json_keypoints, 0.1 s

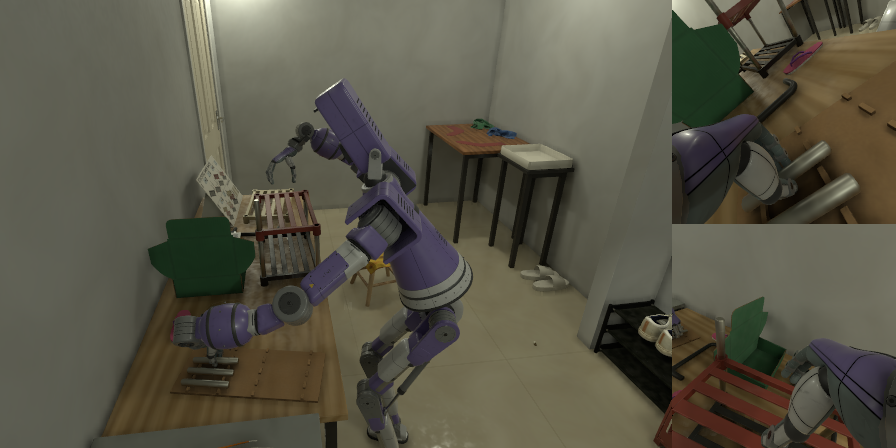R 473 -349 370, -8 29 -95, 95 32 1, 71, tips 15 4 125, 21 90 125, 4 90 125, -12 90 121. L 544 307 24, 0 0 -100, -4 100 0, 14, tips 15 -32 125, 21 -61 125, 4 -61 125, -12 -61 121. Base. Camera 43 1238 955, 12 -89 -43, -99 -13 -1
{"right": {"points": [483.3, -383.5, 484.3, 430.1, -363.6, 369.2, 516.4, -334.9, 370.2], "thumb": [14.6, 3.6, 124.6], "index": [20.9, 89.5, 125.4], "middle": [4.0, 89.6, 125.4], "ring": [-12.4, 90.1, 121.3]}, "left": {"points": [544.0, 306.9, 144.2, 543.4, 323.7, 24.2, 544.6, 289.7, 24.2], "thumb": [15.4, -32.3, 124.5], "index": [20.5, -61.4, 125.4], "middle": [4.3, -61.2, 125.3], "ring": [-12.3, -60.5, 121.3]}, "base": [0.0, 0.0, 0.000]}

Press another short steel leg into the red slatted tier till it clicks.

{"right": {"points": [483.1, -383.7, 484.2, 429.9, -363.8, 369.1, 516.2, -335.1, 370.2], "thumb": [14.6, 3.1, 124.6], "middle": [3.7, 90.2, 125.4], "ring": [-12.2, 90.4, 121.3]}, "left": {"points": [544.3, 293.7, 168.8, 547.7, 300.6, 48.7, 547.5, 280.6, 49.2], "thumb": [18.2, -60.2, 113.5], "index": [20.0, -45.8, 119.7], "middle": [4.6, -52.9, 122.2], "ring": [-11.9, -56.2, 119.7]}, "base": [0.0, -0.1, 0.000]}
